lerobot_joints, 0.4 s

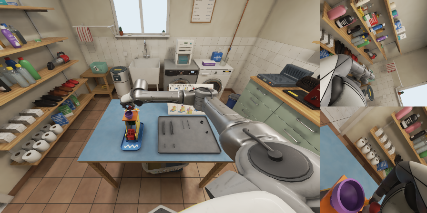R joints 62 43 -64 97 57 -52 -2, 737 -86 1069, 28 -13 -95, 43 90 0, 9, tips 16 32 134, 17 65 136, 7 48 68, -11 46 61. L joints 36 135 -53 135 -55 -30 -81, 508 353 1468, 69 -71 16, -72 -64 26, 104, tips 9 10 133, 25 -112 135, 6 -113 135, -11 -113 131. Torso joints 872. Base. Head -26 41. Camera 131 -35 1579, 68 -33 -65, -43 -90 0
{"right_j1.pos": 61.9, "right_j2.pos": 42.9, "right_j3.pos": -63.7, "right_j4.pos": 96.6, "right_j5.pos": 56.8, "right_j6.pos": -51.8, "right_j7.pos": -1.8, "right_grip.pos": 8, "right_thumb_x.pos": 15.5, "right_thumb_y.pos": 31.8, "right_thumb_z.pos": 133.6, "right_index_x.pos": 16.9, "right_index_y.pos": 65.2, "right_index_z.pos": 135.6, "right_middle_x.pos": 6.9, "right_middle_y.pos": 48.3, "right_middle_z.pos": 68.3, "right_ring_x.pos": -10.7, "right_ring_y.pos": 46.2, "right_ring_z.pos": 60.6, "left_j1.pos": 35.8, "left_j2.pos": 134.8, "left_j3.pos": -53.2, "left_j4.pos": 135.1, "left_j5.pos": -55.1, "left_j6.pos": -29.8, "left_j7.pos": -80.7, "left_grip.pos": 100, "left_thumb_x.pos": 8.8, "left_thumb_y.pos": 9.9, "left_thumb_z.pos": 133.1, "left_index_x.pos": 24.9, "left_index_y.pos": -112.5, "left_index_z.pos": 134.8, "left_middle_x.pos": 6.5, "left_middle_y.pos": -112.5, "left_middle_z.pos": 135.3, "left_ring_x.pos": -11.4, "left_ring_y.pos": -113.2, "left_ring_z.pos": 131.3, "t1.pos": 871.9, "forward.pos": 0.0, "left.pos": 0.0, "turn_left.pos": 0.0, "pan.pos": -25.7, "tilt.pos": 40.7}

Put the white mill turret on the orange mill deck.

{"right_j1.pos": 61.6, "right_j2.pos": 42.8, "right_j3.pos": -63.8, "right_j4.pos": 96.4, "right_j5.pos": 56.6, "right_j6.pos": -51.5, "right_j7.pos": -1.9, "right_grip.pos": 0, "right_thumb_x.pos": 16.3, "right_thumb_y.pos": 39.2, "right_thumb_z.pos": 131.6, "right_index_x.pos": 17.7, "right_index_y.pos": 57.4, "right_index_z.pos": 132.6, "right_middle_x.pos": 6.8, "right_middle_y.pos": 48.3, "right_middle_z.pos": 68.2, "right_ring_x.pos": -10.6, "right_ring_y.pos": 46.2, "right_ring_z.pos": 60.6, "left_j1.pos": 35.8, "left_j2.pos": 134.8, "left_j3.pos": -53.1, "left_j4.pos": 135.1, "left_j5.pos": -55.1, "left_j6.pos": -29.8, "left_j7.pos": -80.7, "left_grip.pos": 100, "left_thumb_x.pos": 8.8, "left_thumb_y.pos": 9.9, "left_thumb_z.pos": 133.1, "left_index_x.pos": 24.9, "left_index_y.pos": -112.5, "left_index_z.pos": 134.8, "left_middle_x.pos": 6.5, "left_middle_y.pos": -112.5, "left_middle_z.pos": 135.3, "left_ring_x.pos": -11.4, "left_ring_y.pos": -113.2, "left_ring_z.pos": 131.3, "t1.pos": 871.8, "forward.pos": 0.0, "left.pos": 0.0, "turn_left.pos": 0.0, "pan.pos": -25.5, "tilt.pos": 40.7}
